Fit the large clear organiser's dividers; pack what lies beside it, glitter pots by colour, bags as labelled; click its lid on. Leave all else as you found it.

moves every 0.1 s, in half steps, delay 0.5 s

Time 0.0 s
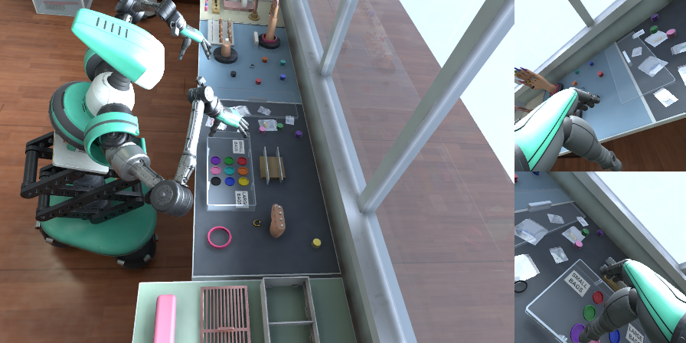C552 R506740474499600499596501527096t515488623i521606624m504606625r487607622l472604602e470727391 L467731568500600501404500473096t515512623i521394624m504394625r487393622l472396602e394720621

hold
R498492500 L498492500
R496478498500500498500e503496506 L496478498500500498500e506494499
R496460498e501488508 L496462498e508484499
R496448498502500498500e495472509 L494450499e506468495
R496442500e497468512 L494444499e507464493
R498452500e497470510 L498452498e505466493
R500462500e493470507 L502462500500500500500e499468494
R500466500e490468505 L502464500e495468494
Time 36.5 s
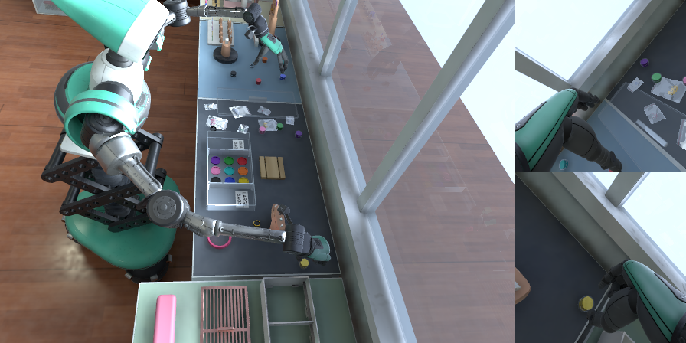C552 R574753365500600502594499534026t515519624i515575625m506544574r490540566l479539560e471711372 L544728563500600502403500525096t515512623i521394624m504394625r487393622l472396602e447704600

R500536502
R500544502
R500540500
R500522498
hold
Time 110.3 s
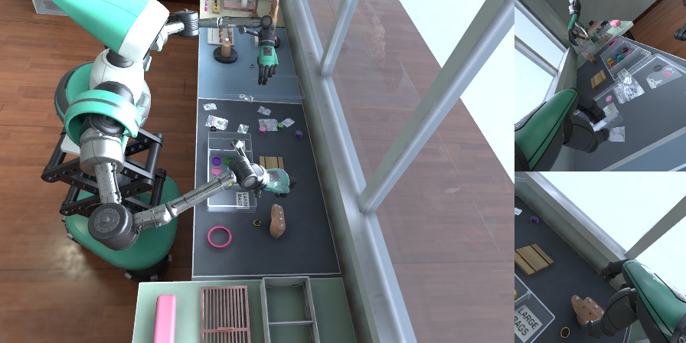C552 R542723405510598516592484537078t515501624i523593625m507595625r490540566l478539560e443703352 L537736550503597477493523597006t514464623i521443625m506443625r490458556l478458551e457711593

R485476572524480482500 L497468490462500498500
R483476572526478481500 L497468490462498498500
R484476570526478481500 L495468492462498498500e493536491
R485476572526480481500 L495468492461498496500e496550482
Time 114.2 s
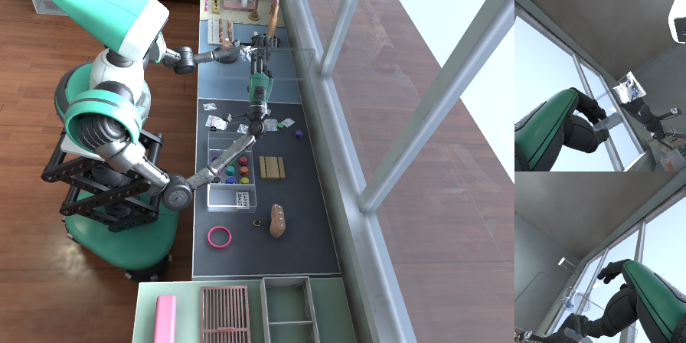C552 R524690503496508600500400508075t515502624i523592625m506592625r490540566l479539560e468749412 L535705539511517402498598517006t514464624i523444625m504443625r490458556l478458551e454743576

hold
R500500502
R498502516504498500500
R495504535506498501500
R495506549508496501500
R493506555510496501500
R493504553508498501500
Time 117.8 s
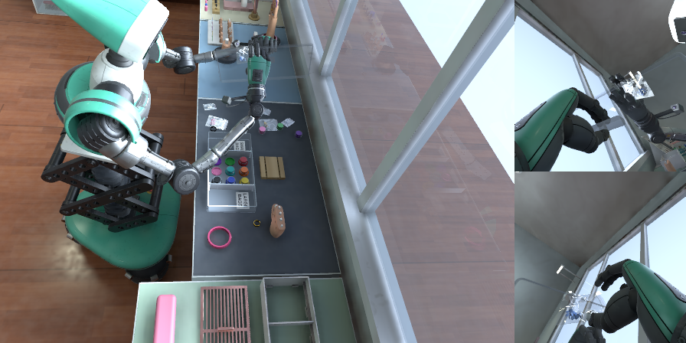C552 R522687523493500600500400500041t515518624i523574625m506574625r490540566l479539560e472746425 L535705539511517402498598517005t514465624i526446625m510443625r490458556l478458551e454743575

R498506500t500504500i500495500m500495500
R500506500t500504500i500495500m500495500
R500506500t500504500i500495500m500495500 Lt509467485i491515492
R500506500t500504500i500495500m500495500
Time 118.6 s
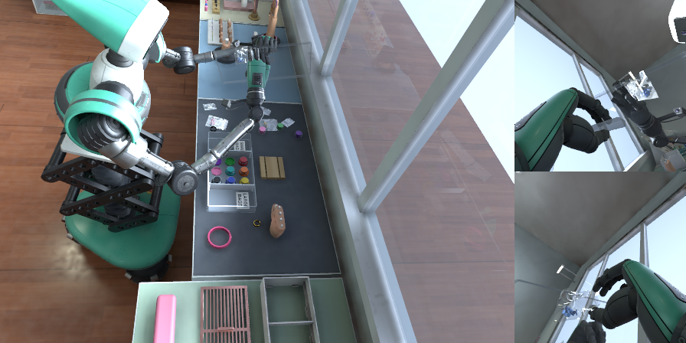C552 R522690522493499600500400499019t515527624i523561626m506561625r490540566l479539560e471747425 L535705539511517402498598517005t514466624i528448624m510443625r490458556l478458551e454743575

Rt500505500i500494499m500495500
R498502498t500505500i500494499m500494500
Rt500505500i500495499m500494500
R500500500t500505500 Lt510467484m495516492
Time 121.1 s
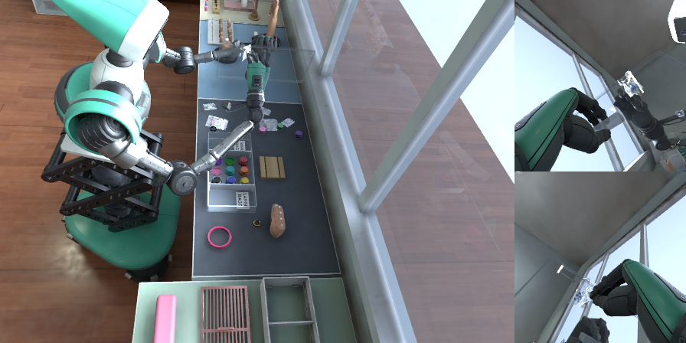C552 R522692522493499600500400499000t515545624i524547625m506546625r490541558l478540553e470748425 L535705539511517402498598517006t516466624i524445625m504445624r490458556l478458551e454743575

R499498488 Lt506467484m501514492
Rr500501499
hold
Rr500501500 Lt506466484m504516490
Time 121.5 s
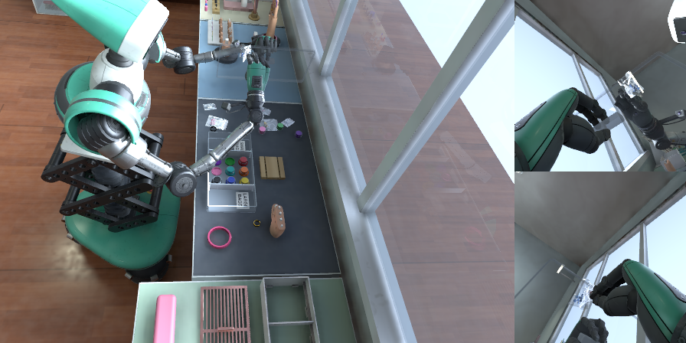C552 R522692521493500600500400500000t515545624i524547625m506546625r490542557l478541551e470748424 L535705539511517402498598517006t517466624i524445625m504445624r490458556l478458551e454743575

hold
hold
Lm500512494
Lt503466484m499509495
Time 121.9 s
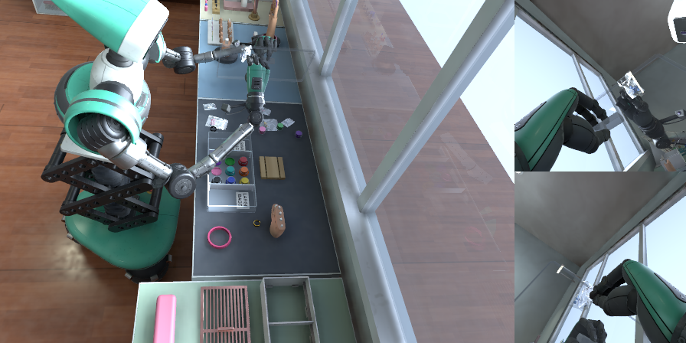C552 R522692519493500600500400500000t515545624i524547625m506546625r490542556l478542551e470749423 L535705539511517402498598517006t516466624i524445625m501446624r490458556l478458551e454743575

Lm499508496
hold
hold
hold
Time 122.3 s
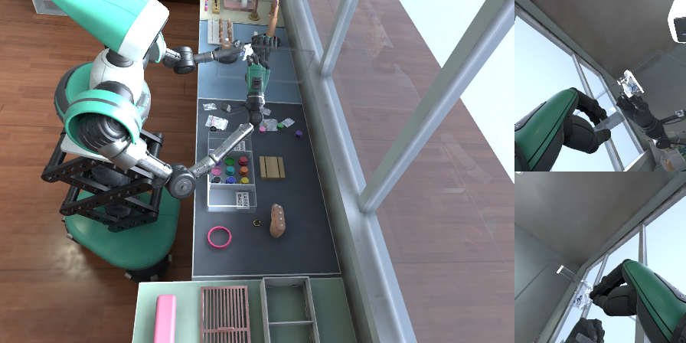C552 R522692519493499600500400499000t515545624i524547625m506546625r490543556l478542551e470749423 L535705539511517402498598517006t518466624i524445625m507446624r490458556l478458551e454743576

R500498500
Lm498511494
hold
hold
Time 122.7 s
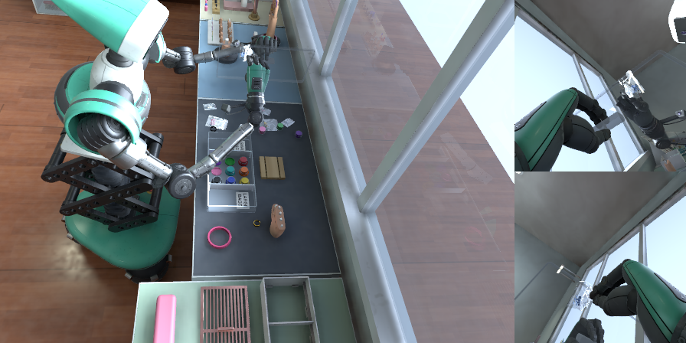C552 R522692519493499600500400499000t515545624i524547625m506546625r490543556l478542551e470749423 L535705539511517402498598517006t516466624i524445625m508444625r490458556l478458551e454743576

hold
hold
hold
hold
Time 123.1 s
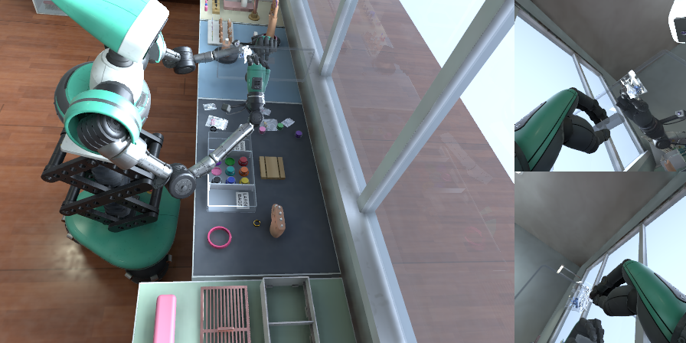C552 R522691519493500600500400500000t515545624i524547625m506546625r490543556l478542551e470749423 L535705539511517402498598517006t516465624i524445625m507444625r490458556l478458551e454743575

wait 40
R497496494
R497494488
R497492484
R495492484
R495492486
R497492486
hold
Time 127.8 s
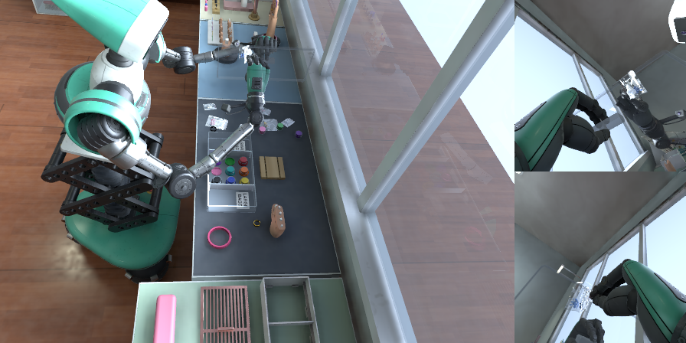C552 R522691518493500600500400500000t515545624i524547625m506546625r490543556l478542551e470749422 L535705539511517402498599517006t516465624i524445625m507444625r490458556l478458551e454743575

Lt505466484i495517492m499512494
R498500500t500498501i500501500m500502500
Rt500497500i500504501m500505500r500498504l501499503
Rm499504500r500498506l501498505 Li502513495m498511495
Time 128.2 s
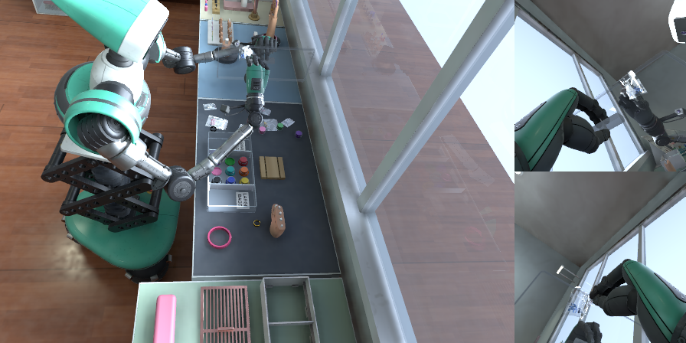C552 R521690515493500600500400500000t515545624i524547625m506546625r490543556l478542551e469749420 L535705539511517402498598517006t516465624i524445625m507444625r490458556l478458551e454743575

Rt502519492i497490496m498490495r500499503l501499503
Rt504530485i494483492m498483491l501500500
Rt504532483i493481491m499482490r500501497l500501498 Lt504468484i499518492m499513493
Rt504527485m501487492l500501498 Li498520491
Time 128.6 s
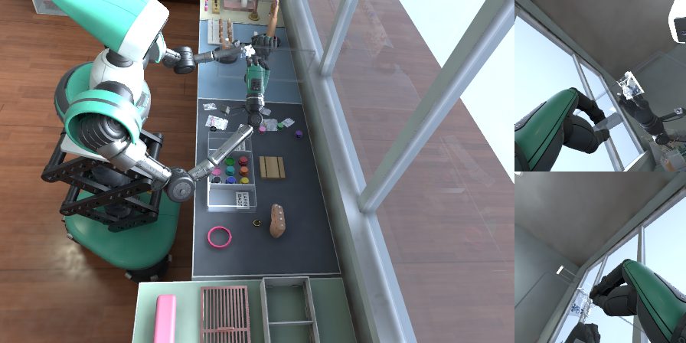C552 R521689514493500600500400500000t515544624i524548625m506547626r490543556l478542551e469749419 L535705539511517402498598517006t514465624i518444625m507444625r490458556l478458551e454743575

Rt503522488i493485493m499491495r500501497l500500498
R498498500t503522487m499493496l500501498
R492492505i493484492r500501498
R487488509t504523487
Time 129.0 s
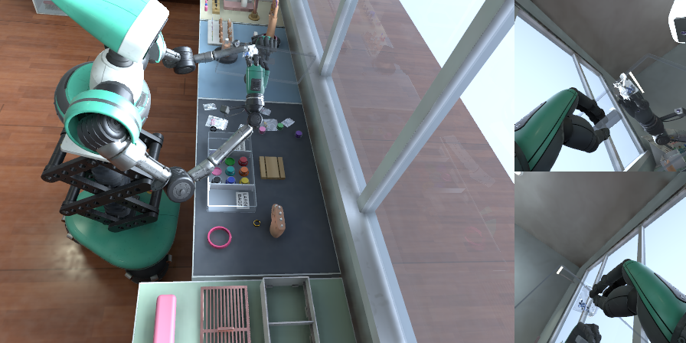C552 R521689514493500600500400500000t515548622i525548625m503544623r490542560l479540555e469749419 L535705539511517402498598517006t516464624i522442626m506444625r490458556l478458551e454743575

R485486511
R485484511t500490503i500504501m501512505r500499503l501499502
R485484509t499490503m500512506r500498506l501498505
R485484509i500503501r500498507l501498506
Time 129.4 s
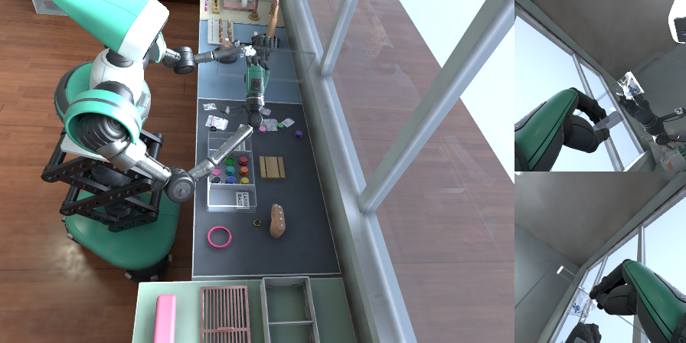C552 R521689514493500600500400500000t515552621i524548625m505538620r490543557l478541552e469749419 L535705539511517402498598517006t515464624i524443626m507443625r490458556l478458551e454743576

R483486512t498494501i500499500m499509505
R483486512i500499500
R483484512500498500500t498494501
R485484511t497494501
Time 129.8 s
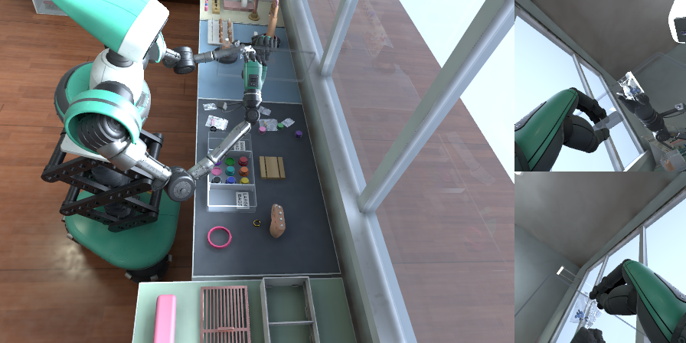C552 R518687517493500600500400500000t515552621i525548625m505539620r490543557l478542551e469749420 L535705539511517402498598517006t515464624i524443626m507443625r490458556l478458551e454743576

R491490507t497495501r500500499l500500499
Ri501500500m499509506r500500498l500500498
Rt497495501m498509506
Rt497494501r500500498
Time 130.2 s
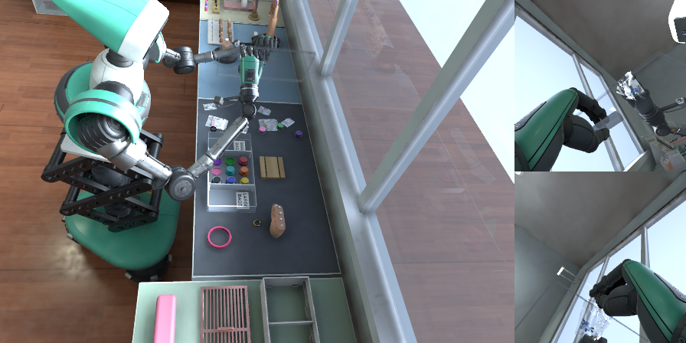C552 R515684519493500600500400500000t516551621i526550626m505540620r490541563l479540557e470749421 L535705539511517402498598517006t515464624i524443626m507443625r490458556l478458551e454743575

Rt496494501i500501500
Ri500501500
hold
Rt496494501i501502501
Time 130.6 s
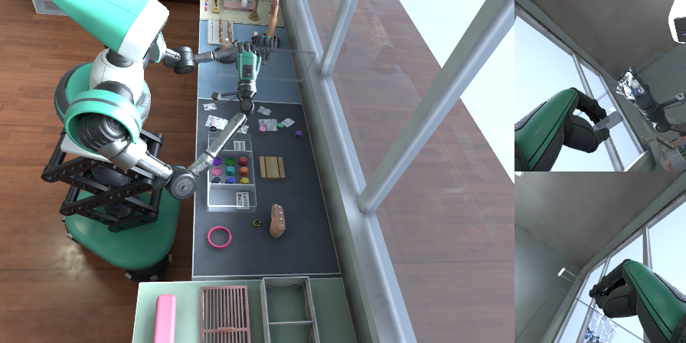C552 R513682521492500600500400500000t516551620i526550626m505540620r490541562l479540556e470748421 L535705539511517402498598517006t515464624i524443626m507443625r490458556l478458551e454743575

Ri502503501
R501498486t495488502i503510503m498514507r500500501
R501500468t495475504i503517503m497525508r500500502l500500502e497502472
R506508455t495464503i502525503m498536507r500498503l500500504e493506469
R510518457502498502500t497469502i500524501m499525502r500499503e486512477
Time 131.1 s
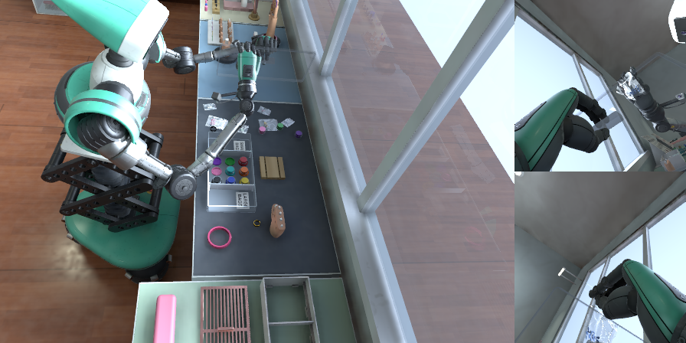C552 R513682521492500600500400500000t516550619i526549625m505539620r490541561l479540555e470748421 L535705539511517402498598517006t515464624i524443626m507443625r490458556l478458551e454743575

R516532474506496501500t501482500i499518499m500516498e482516500
R520544494508496501500t502494500i497504498m502508498r500500502e482516522
R521550506510494501500t502499501i497504498r500501502e485514532
R521550508510494501500i498505499m503502500
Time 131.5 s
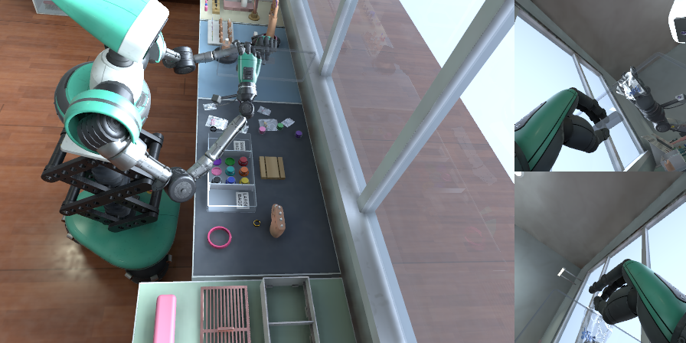C552 R513682516492500600500400500007t512536622i529560628m502556627r490541562l478539556e470748419 L535705539511517402498599517006t515464624i524443626m507443625r490458556l478458551e454743576

R519546508508494501500t501501501i499503498 Lt505469485i495520491m499514492
R515540507506496499500i499500498m501500499
R509526505504498500500
R504510502 Li490518490m497513493
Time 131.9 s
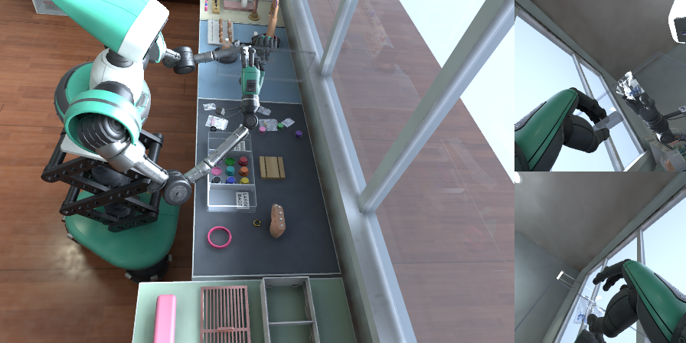C552 R517689512490495599501400495050t513513622i527577628m503578626r490540565l478540559e466751418 L535705539511517402498598517006t515464624i524443626m507443625r490458556l478458551e454743576

Rt501501501i499499500m501500500 Lt509467484i491515491
hold
Lt511467484i494514492m497515492
Rt501500500
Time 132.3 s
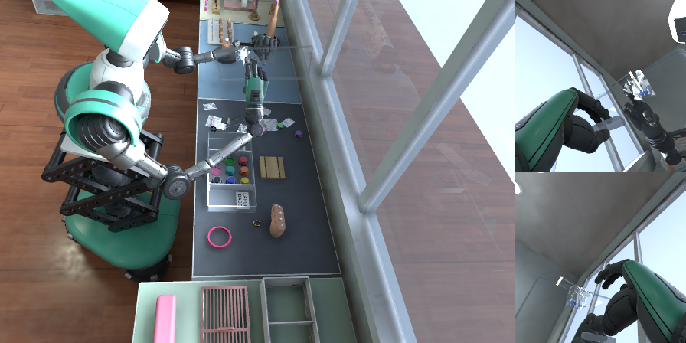C552 R521699513486489598502401489051t514513623i525580626m505579626r490540566l478540559e465753425 L535705539511517402498598517005t513466624i528449624m509442625r490458556l478458551e454743576

hold
Lt511467484i501512495
Li503512496m499511495
hold
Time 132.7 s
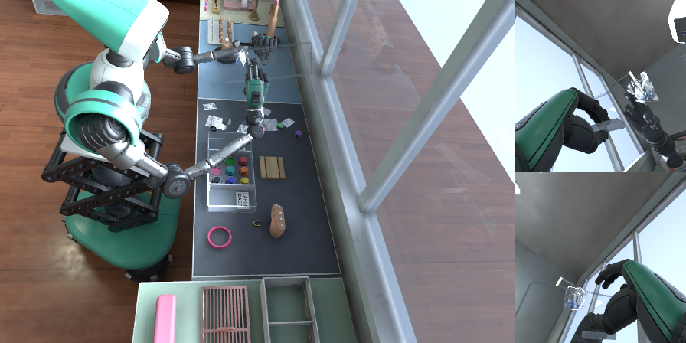C552 R521699513486488598502401489050t514514624i524579626m506579625r490540566l478540559e464753425 L535705539511517402498598517005t512465624i524447624m508442625r490458556l478458551e454743576

Lt503468484i499518493
Li497521490
hold
Lt502469485i500519492
